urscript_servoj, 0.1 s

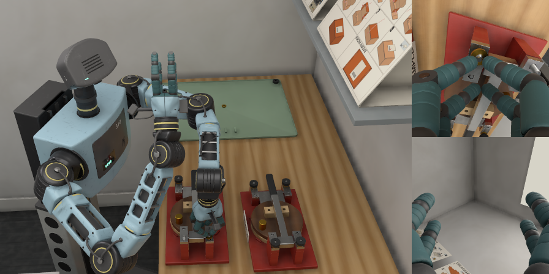R joints 66 28 -26 111 -1 28 120, 350 -69 680, -25 60 76, 29 -70 66, 99, tips 19 -58 131, 19 58 131, -19 58 131, -19 -58 131. L joints 95 -5 -95 66 98 -93 108, 458 -75 132, -6 9 -99, -79 -61 -1, 4, tips 18 10 130, 19 -11 130, -19 -7 130, -19 9 130. Torso joints 726. Base. Camera 806 -1008 1282, -27 73 -63, 94 35 0
servoj([1.1521, 0.4800, -0.4458, 1.9397, -0.0135, 0.4936, 2.0978]) # right
rq_move(28) # right
set_thumb([0.019, -0.058, 0.131]) # right
set_index([0.019, 0.058, 0.131]) # right
set_middle([-0.019, 0.058, 0.131]) # right
set_ring([-0.019, -0.058, 0.131]) # right
servoj([1.6521, -0.0880, -1.6521, 1.1478, 1.7058, -1.6247, 1.8873]) # left
rq_move(245) # left
set_thumb([0.018, 0.010, 0.130]) # left
set_index([0.019, -0.011, 0.130]) # left
set_middle([-0.019, -0.007, 0.130]) # left
set_ring([-0.019, 0.009, 0.130]) # left
set_torso([0.726])
set_base([0.000, 0.000, 0.0000])

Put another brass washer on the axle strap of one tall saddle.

set_middle([-0.019, 0.057, 0.131]) # right
rq_move(195) # left
set_thumb([0.018, 0.021, 0.131]) # left
set_index([0.019, -0.021, 0.131]) # left
set_middle([-0.019, -0.020, 0.131]) # left
set_ring([-0.019, 0.021, 0.131]) # left
set_base([0.000, 0.000, -0.0002])
